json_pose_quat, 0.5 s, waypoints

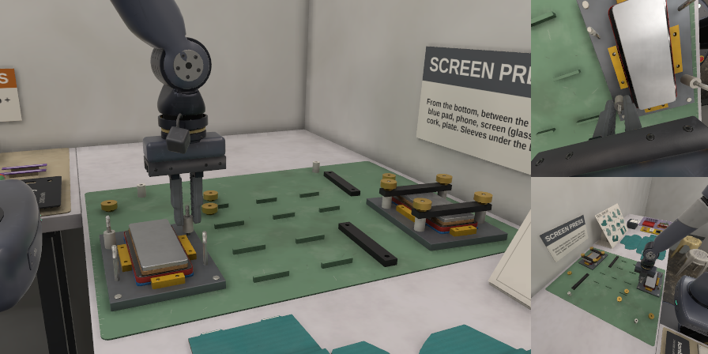R 381 17 45, 0 0 -100, -100 1 0, 15. Base. Camera 236 -635 320, 37 88 -31, 92 -38 1
{"arm": {"position": [0.381, 0.017, 0.045], "rotation": [0.000, 0.703, -0.712, 0.000], "gripper": 0.015}, "base": [0.000, 0.000, 0.000]}

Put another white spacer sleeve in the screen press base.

{"arm": {"position": [0.381, 0.017, 0.038], "rotation": [0.000, 0.702, -0.712, 0.002], "gripper": 0.025}}
